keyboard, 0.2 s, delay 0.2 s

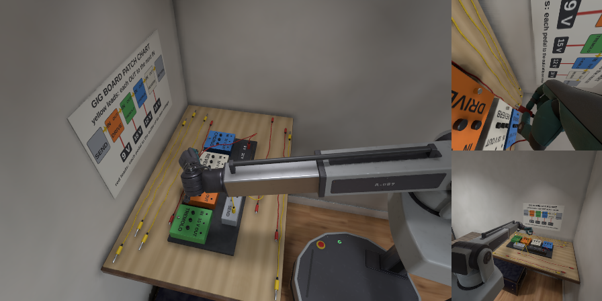R -117 759 663, 41 65 64, -77 -13 63, 0, tips 18 38 103, 19 59 104, 7 32 71, -8 29 64, -17 30 57. Base. Camera 902, -1 72 69, 100 1 0

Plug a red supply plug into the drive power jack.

> d7 f3 s11 i3 q1 l4
